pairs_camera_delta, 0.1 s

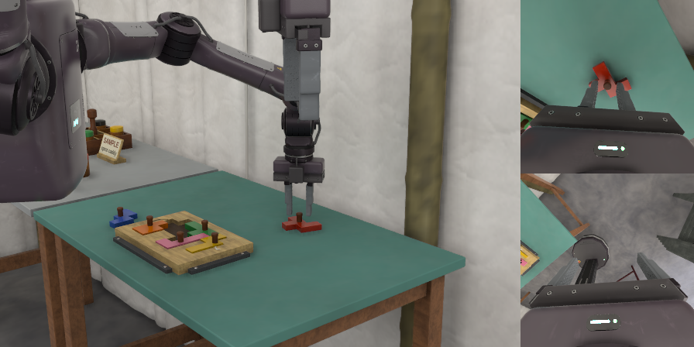R 46 -85 810, 2 96 27, 10 27 -96, 110. L 89 83 1638, 2 96 28, 98 4 -20, 34. Base. Camera 573, -2 -96 -27

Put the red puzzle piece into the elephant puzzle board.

R: position x=+0 y=+0 z=+0 rotation rx=+0.1 ry=+0.0 rz=+0.1 | L: position x=+1 y=+9 z=+3 rotation rx=+0.1 ry=+0.0 rz=-0.1 grip=-10 | base forward=+0 left=+0 turn_left=+0.0
